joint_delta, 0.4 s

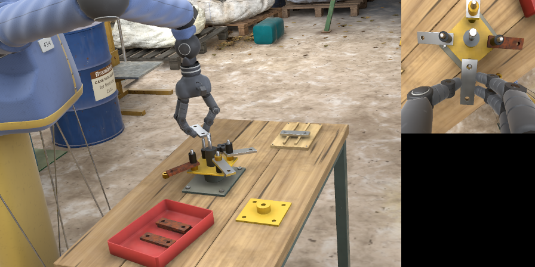R joints 107 35 -114 122 -71 5 -35, 634 -138 146, 0 0 -100, -87 -49 0, 24, tips 0 -24 176, 15 23 177, -15 23 177. Torso joints 730. Base. Camera 975 -1810 816, -18 91 -37, 98 15 -12

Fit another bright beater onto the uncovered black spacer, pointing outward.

R500487497503491491514485t500519493i500484495m500485495 B500500500
